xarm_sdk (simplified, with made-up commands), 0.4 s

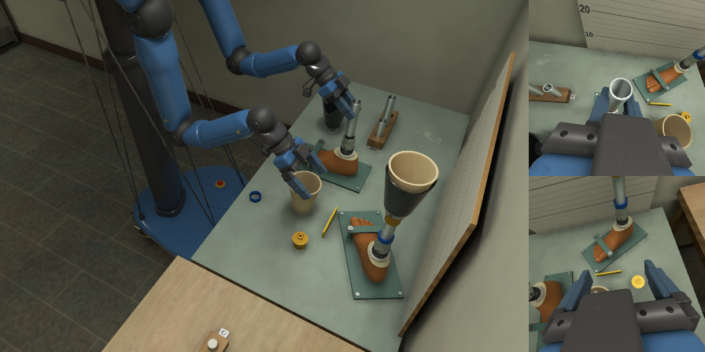R 516 -373 236, 67 -24 -70, -34 -94 0, 94. L 617 -96 270, 69 -33 -64, -43 -90 0, 29. Base. Camera 491 -1100 1044, -10 67 -74, 99 15 0
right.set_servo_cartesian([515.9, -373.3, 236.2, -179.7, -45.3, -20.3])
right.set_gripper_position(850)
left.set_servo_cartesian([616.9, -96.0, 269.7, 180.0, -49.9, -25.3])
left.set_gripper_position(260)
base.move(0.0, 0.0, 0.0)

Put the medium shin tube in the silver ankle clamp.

right.set_servo_cartesian([515.9, -372.9, 236.3, -179.7, -45.3, -20.2])
left.set_servo_cartesian([617.1, -95.3, 267.6, 179.9, -50.0, -25.3])
left.set_gripper_position(0)
base.move(0.1, 0.0, 0.0)
